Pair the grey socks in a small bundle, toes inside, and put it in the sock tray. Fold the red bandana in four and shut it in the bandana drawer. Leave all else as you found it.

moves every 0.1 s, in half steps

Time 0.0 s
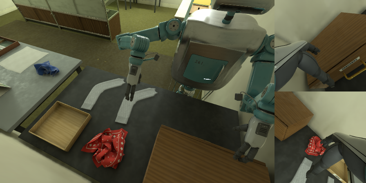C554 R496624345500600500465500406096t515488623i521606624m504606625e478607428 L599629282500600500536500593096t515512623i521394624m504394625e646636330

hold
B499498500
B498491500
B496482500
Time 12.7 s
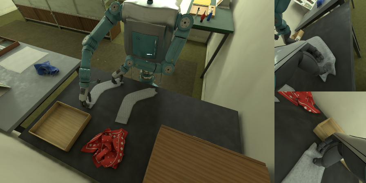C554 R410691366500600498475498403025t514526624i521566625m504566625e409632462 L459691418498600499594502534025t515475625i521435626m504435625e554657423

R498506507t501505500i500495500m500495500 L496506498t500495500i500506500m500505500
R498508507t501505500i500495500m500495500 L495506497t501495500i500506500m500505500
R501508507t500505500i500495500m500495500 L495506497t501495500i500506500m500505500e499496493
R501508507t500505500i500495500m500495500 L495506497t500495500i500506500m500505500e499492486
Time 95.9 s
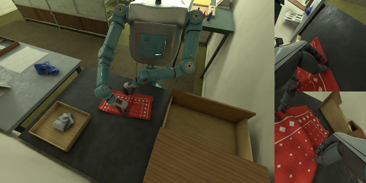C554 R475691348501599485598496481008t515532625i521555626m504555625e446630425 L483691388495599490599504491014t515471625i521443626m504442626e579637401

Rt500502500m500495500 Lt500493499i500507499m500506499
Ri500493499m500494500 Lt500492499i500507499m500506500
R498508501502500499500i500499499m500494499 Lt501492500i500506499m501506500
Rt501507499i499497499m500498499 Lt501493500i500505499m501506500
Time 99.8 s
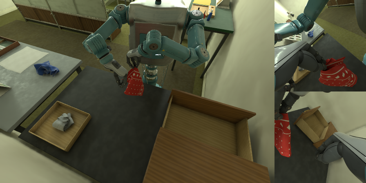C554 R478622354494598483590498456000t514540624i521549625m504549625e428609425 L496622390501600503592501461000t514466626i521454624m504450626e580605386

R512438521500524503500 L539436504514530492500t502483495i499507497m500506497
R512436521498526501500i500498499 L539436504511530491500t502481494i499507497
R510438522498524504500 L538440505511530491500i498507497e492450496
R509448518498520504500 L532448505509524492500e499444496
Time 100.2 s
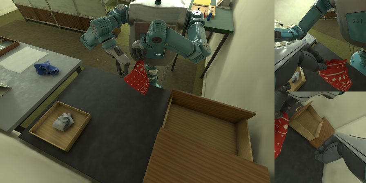C554 R480609359488598483581500441000t514540624i521550625m504549625e428603424 L504609392508599511581500441000t513466626i520455624m504451625e578596385

R507462512498516501500e499472496 L525462503508518494500i499507497e503454497
R505480506 L514480501505510496500t503481494e502474499
R501492502500502500500 Lt503485495i500505498m501504498
Lt502488497i499503499m501502499
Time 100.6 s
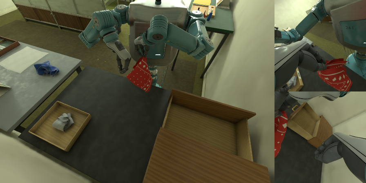C554 R481605360487598484577500436000t514540624i521550625m504549625e427599423 L507605392511599513577500436000t514466626i521455624m504451625e579590385

R500500500
hold
hold
hold
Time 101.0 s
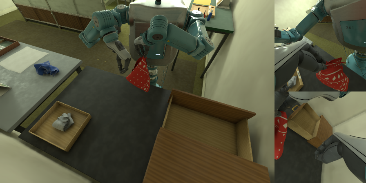C554 R481605360487598484577500437000t514540624i521550625m504549625e427599423 L507605392511599513577500436000t514466626i521454624m505450626e579590385

hold
hold
hold
hold
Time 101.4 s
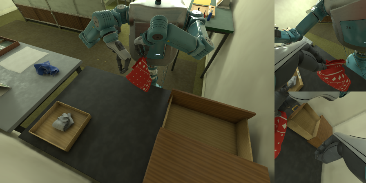C554 R481605360487598484577500437000t514540624i521550625m504549625e427599423 L507605392511599513577500436000t514466626i521454624m505450626e579590385

hold
hold
hold
hold
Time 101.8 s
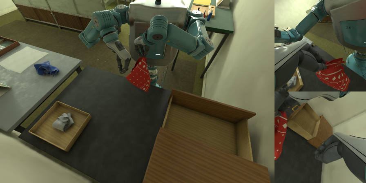C554 R481605360487598484577500437000t514540624i521550625m504549625e427599423 L507605392511599513577500436000t514466626i521454624m505450626e579590385

hold
hold
hold
hold
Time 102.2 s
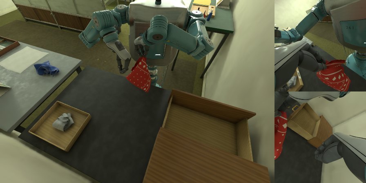C554 R481605360487598484577500437000t514540624i521550625m504549625e427599423 L507605392511599513577500436000t514466626i521454624m505450626e579590385

hold
hold
hold
hold
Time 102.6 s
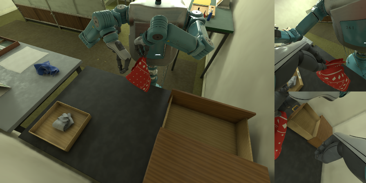C554 R481605360487598484577500437000t514540624i521550625m504549625e427599423 L507605392511599513577500436000t514466626i521454624m505450626e579590385

hold
hold
hold
hold
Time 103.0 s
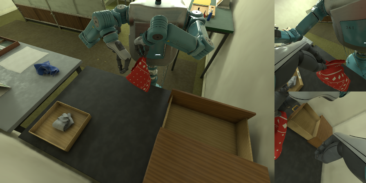C554 R481605360487598484577500437000t514540624i521550625m504549625e427599423 L507605392511599513577500436000t514466626i521454624m505450626e579590385

hold
hold
hold
hold
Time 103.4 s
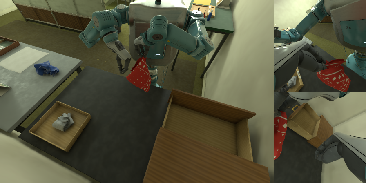C554 R481605360487598484577500437000t514540624i521550625m504549625e427599423 L507605392511599513577500436000t514466626i521454624m505450626e579590385

hold
hold
hold
hold
